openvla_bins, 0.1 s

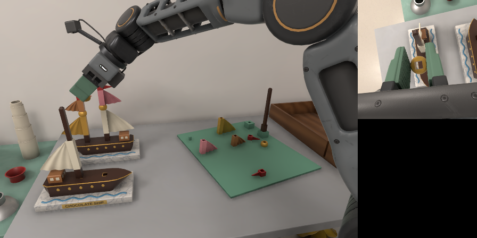R -223 -66 548, -72 67 20, -13 -41 90, 24. Base. Camera 1240, 0 -91 -41

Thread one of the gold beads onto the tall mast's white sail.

125 130 128 130 126 128 58 128 128 128
